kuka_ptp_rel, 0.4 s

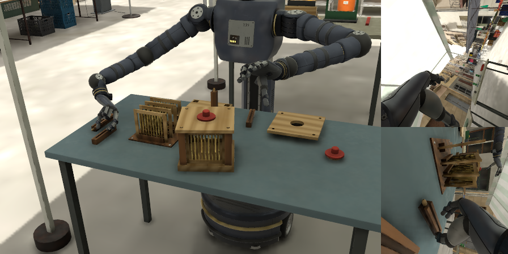R joints 39 48 -31 59 108 -60 -133, 653 -389 44, 72 7 -70, -9 100 0, 42, tips 15 18 125, 24 75 125, 6 75 125, -10 40 66, -21 39 59. L joints 84 62 -91 101 -27 -33 78, 712 299 333, 90 20 -40, -44 52 -73, 96, tips 15 12 123, 21 -106 124, 4 -106 125, -13 -107 122, -28 -104 102. Torso joints 693. Base. Camera 1791 718 783, -77 -46 -44, -49 87 -5

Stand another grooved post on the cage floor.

R: PTP_REL {A1 1.62, A2 -3.71, A3 -0.01, A4 -6.97, A5 -0.47, A6 -0.69, A7 -4.67}
R: GRIP(24.6)
R: SET_thumb({thumb_x 0.1, thumb_y 7.1, thumb_z 0.0})
R: SET_index({index_x 0.0, index_y -7.1, index_z 0.0})
R: SET_middle({middle_x 0.0, middle_y -7.0, middle_z 0.0})
L: PTP_REL {A1 0.01, A2 0.03, A3 0.00, A4 0.06, A5 0.01, A6 -0.03, A7 -0.01}
